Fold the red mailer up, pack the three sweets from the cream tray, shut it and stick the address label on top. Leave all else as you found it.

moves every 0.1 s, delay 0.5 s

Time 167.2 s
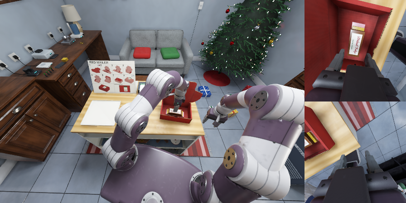C551 R593653331500600500591500459060e573545288 L543659367500600500482500402065e506561325 E521552

B496485519
hold
hold
hold
L502498496
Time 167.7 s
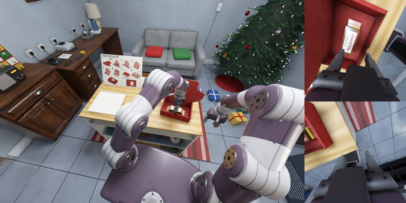C551 R592653332500600501591501459060e570545290 L543659368500600501482501402065e503561328 E521552

hold
hold
hold
hold
hold
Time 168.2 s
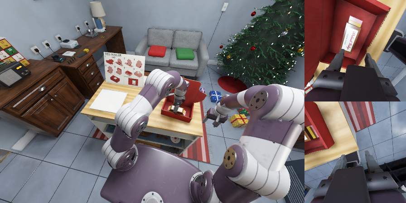C551 R593653331500600500591500459060e573545288 L543659367500600500482500402065e506561325 E521552

hold
R503495509507500497500 L481494507505495496500
R506491519514499493503 L462488514510491492500
R505489523518499491500 L455485517512489490500
R503489523518499491500 L457485518513489490503
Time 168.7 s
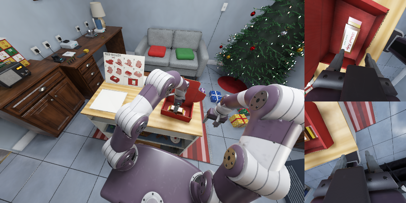C551 R593653331500600500591500459060e572545288 L543659367500600501482501402065e505561326 E521552

R503490525518498492500 L462486519514490491500
R503491527518497492504 L467487519514490492500
R502491527518497492500 L472488519515491492500
R500491528519497492500 L475488519516492492500
R498491528519497493500 L480488520516493492500
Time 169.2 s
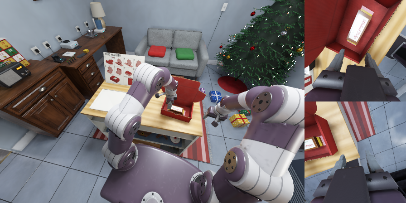C551 R595651339509598519591499460063e571543286 L529655373510598515496515401065e495553323 E521552

R497491527518496494504 L485488521516494492503
R498493522515491497500 L490490520515496492500
R498496516513486500500 L494492517512496490504
R496497512512484501500 L499494512507496486500
R496497511511484501500 L501495508501496483500
